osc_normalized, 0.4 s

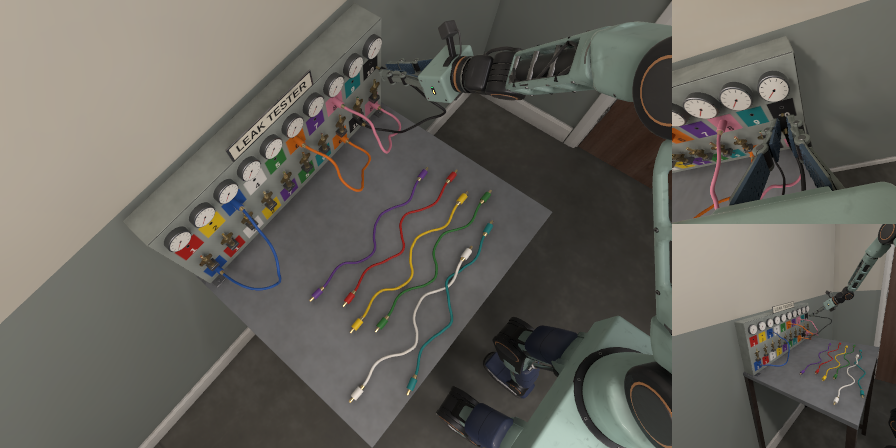R 696 -288 209, 86 2 -52, 2 -100 0, 13. Base. Camera 319 224 938, 30 -21 -93, -75 -65 -10

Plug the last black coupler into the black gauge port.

[0.040, 0.002, -0.008, 0.000, 0.000, 0.000, 1.00, 0.000, 0.000, 0.000]
